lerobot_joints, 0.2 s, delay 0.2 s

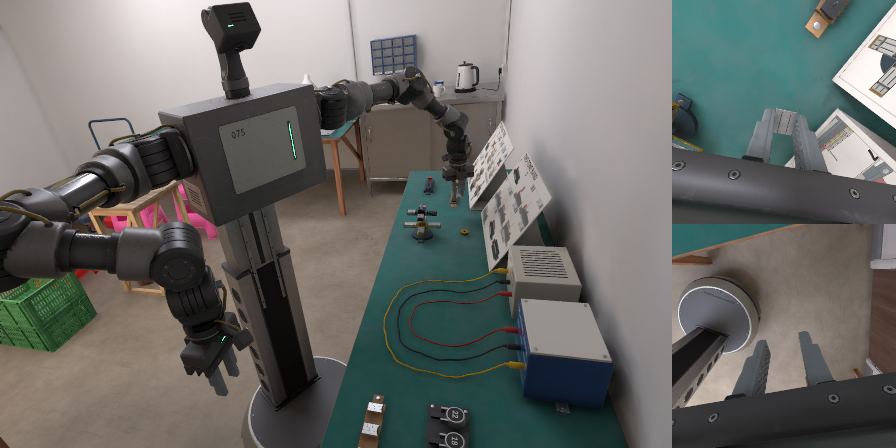R joints 97 51 -115 124 -71 -7 -54, 414 -332 217, 0 0 -100, 56 -83 0, 33. L joints 72 97 -125 71 -38 17 37, 151 788 105, 1 1 -100, 56 83 1, 21. Torso joints 876. Base. Camera 979 -441 780, -72 52 -46, 64 76 -13
{"right_j1.pos": 97.0, "right_j2.pos": 51.0, "right_j3.pos": -115.0, "right_j4.pos": 123.9, "right_j5.pos": -71.0, "right_j6.pos": -7.0, "right_j7.pos": -53.6, "right_grip.pos": 30, "left_j1.pos": 72.0, "left_j2.pos": 96.8, "left_j3.pos": -125.5, "left_j4.pos": 70.5, "left_j5.pos": -38.2, "left_j6.pos": 17.4, "left_j7.pos": 37.4, "left_grip.pos": 19, "t1.pos": 875.8, "forward.pos": 0.0, "left.pos": 0.0, "turn_left.pos": 0.0}

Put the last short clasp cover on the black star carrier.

{"right_j1.pos": 96.9, "right_j2.pos": 51.1, "right_j3.pos": -114.9, "right_j4.pos": 123.7, "right_j5.pos": -71.0, "right_j6.pos": -7.0, "right_j7.pos": -53.8, "right_grip.pos": 30, "left_j1.pos": 65.4, "left_j2.pos": 106.4, "left_j3.pos": -106.6, "left_j4.pos": 91.2, "left_j5.pos": -49.3, "left_j6.pos": 6.2, "left_j7.pos": 71.5, "left_grip.pos": 0, "t1.pos": 876.0, "forward.pos": 0.0, "left.pos": 0.0, "turn_left.pos": 0.0}
